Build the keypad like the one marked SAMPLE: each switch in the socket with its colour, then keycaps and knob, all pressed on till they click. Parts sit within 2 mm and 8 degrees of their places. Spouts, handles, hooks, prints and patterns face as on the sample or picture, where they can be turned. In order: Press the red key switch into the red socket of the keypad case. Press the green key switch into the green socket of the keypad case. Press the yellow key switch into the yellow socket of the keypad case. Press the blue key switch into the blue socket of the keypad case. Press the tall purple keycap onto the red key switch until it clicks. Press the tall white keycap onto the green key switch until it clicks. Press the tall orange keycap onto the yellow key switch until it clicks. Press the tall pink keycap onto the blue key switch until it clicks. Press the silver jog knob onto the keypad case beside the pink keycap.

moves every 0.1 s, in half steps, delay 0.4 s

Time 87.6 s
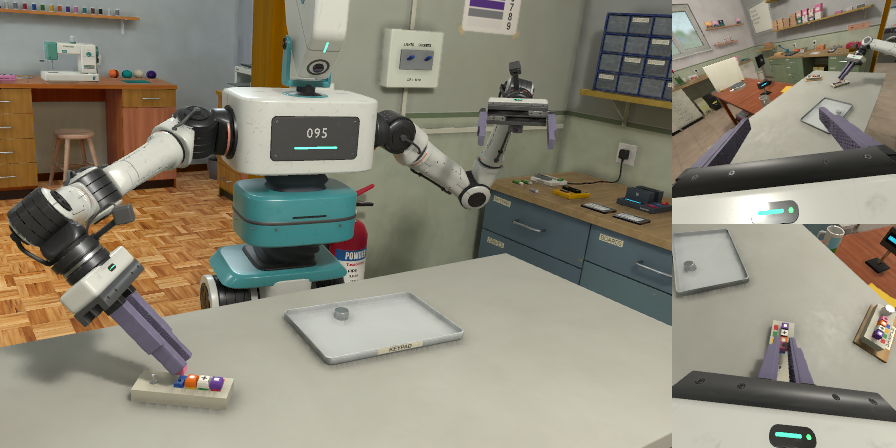C517 R454617445568573497495500400015e397581520 L595554578478530407403506525128e597603667

R496532501502500505500
R495546502505500508500
R492550504505500510500
hold
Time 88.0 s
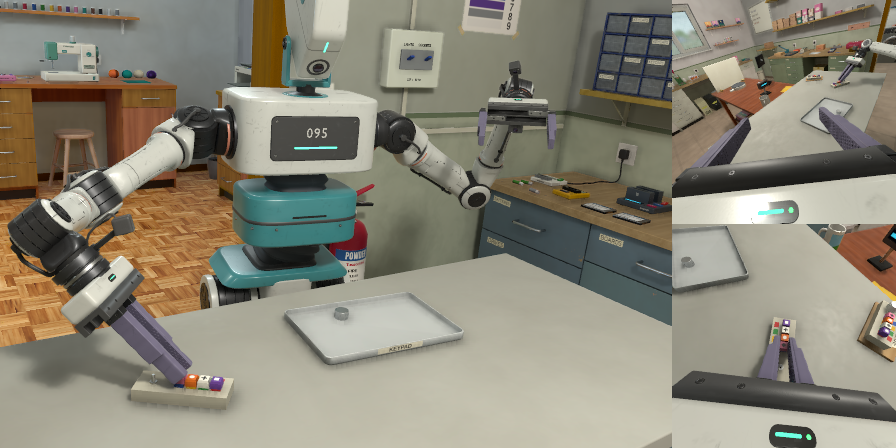C517 R454621445569572497495500400015e397583520 L595554578478530407403506525128e597603667

R494536504
hold
R495534502506500506511
R495528502505500504500
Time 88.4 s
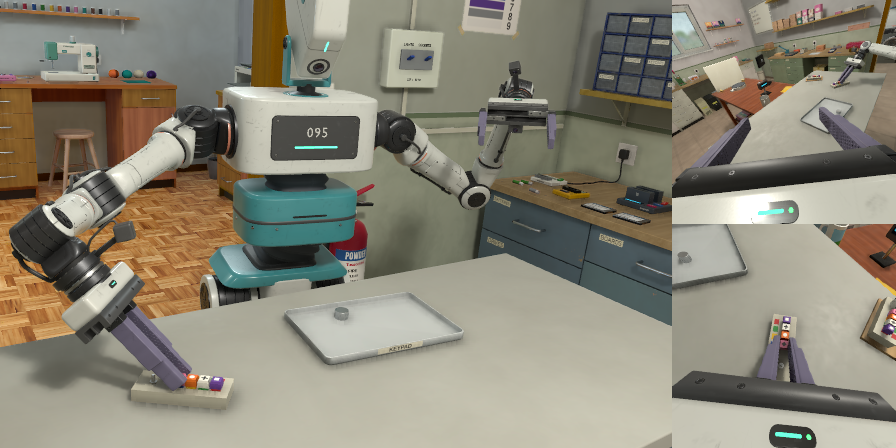C517 R454623445568573497496500400015e398584520 L595554579478530407403506525128e597603667

R497518501501500503500
R498508499500500500500
R499502496501500498500
R501500496500500500500
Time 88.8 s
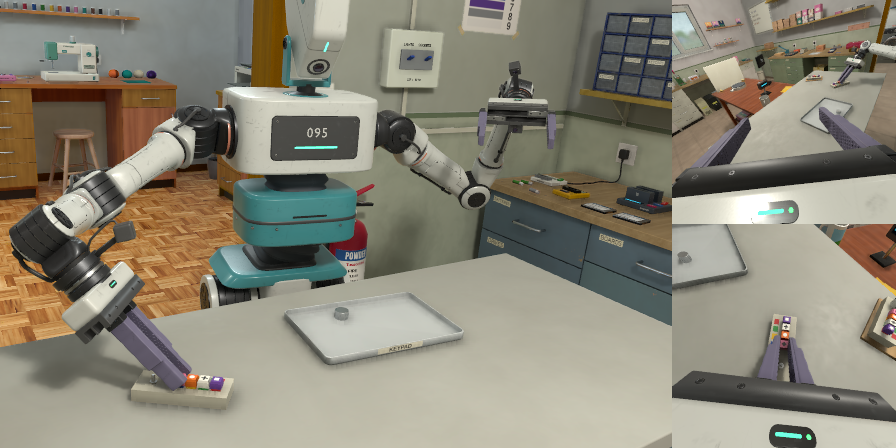C517 R454623445568573497495501400015e398584520 L595554579478530407403506525128e597603667

hold
hold
hold
R500480500500500500509e494486500
